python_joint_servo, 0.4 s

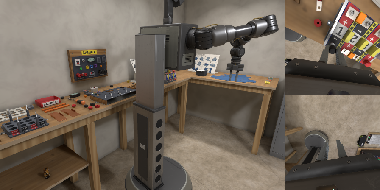R joints 106 38 -118 108 -69 6 -44, 501 -292 1032, 0 0 -100, 38 -92 0, 27. L joints 95 41 -117 60 -71 15 45, 604 470 993, 0 -1 -100, 91 41 -1, 23. Torso joints 843. Base. Camera -880 -801 1321, 63 71 -30, 75 -66 0
right.servo_j([1.843, 0.670, -2.068, 1.892, -1.197, 0.103, -0.775])
right.gripper.move(0.027)
left.servo_j([1.655, 0.711, -2.034, 1.045, -1.245, 0.264, 0.780])
left.gripper.move(0.023)
torso.move(0.843)
base.move(0.000, 0.000, 0.000)

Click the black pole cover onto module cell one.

right.servo_j([1.843, 0.671, -2.068, 1.890, -1.196, 0.103, -0.776])
left.servo_j([1.632, 0.709, -2.032, 1.048, -1.227, 0.245, 0.789])
left.gripper.move(0.000)
